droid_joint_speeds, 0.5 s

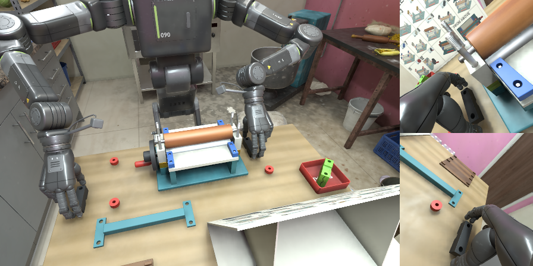R joints 89 58 -113 88 59 -37 51, 553 -355 919, 0 0 -100, 100 -1 0, 86, tips 15 -4 125, 24 98 125, 7 97 125, -10 40 66, -21 39 59. L joints 65 48 -84 113 34 -70 72, 471 169 919, 0 0 -100, -100 2 0, 87, tips 15 4 124, 23 -98 125, 6 -98 125, -10 -40 66, -21 -39 60. Torso joints 370. Base. Camera 966 -113 1429, -75 17 -64, 23 97 -1

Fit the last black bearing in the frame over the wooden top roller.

[-0.02, -0.01, 0.00, -0.01, -0.01, 0.01, 0.01, 0.29, 0.000, 0.022, 0.000, 0.000, -0.020, 0.000, 0.000, -0.022, 0.000, 0.000, 0.000, 0.000, 0.000, 0.000, 0.000, -0.01, 0.00, 0.00, -0.01, -0.02, 0.01, 0.01, 0.32, 0.000, -0.028, 0.000, 0.000, 0.027, 0.000, 0.000, 0.024, 0.000, 0.000, 0.000, 0.000, 0.000, 0.000, 0.000, 0.000, 0.000, 0.000, 0.000]
